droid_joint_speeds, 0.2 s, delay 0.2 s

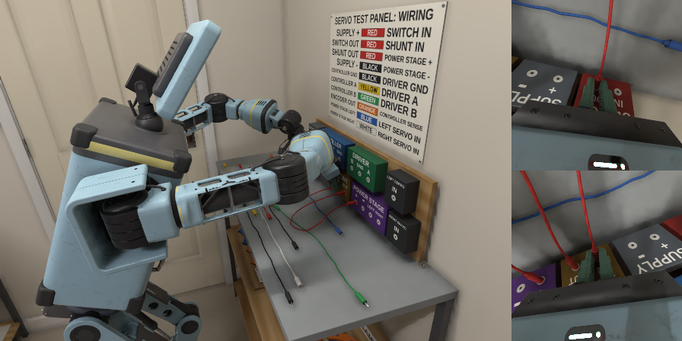R joints 120 4 -98 63 -100 63 -114, 665 42 69, 42 19 -89, 0 98 21, 11. L joints 127 36 -107 83 -98 63 -129, 664 229 71, 41 -2 -91, 0 100 -2, 11. Torso joints 408. Base. Camera 185 -853 594, 20 89 -41, 96 -26 -7

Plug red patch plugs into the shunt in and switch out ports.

[0.02, 0.06, -0.01, 0.14, -0.04, -0.01, 0.09, 0.77, 0.02, 0.04, -0.01, 0.10, -0.04, 0.01, 0.06, 0.76, 0.000, 0.003, 0.000, 0.00]
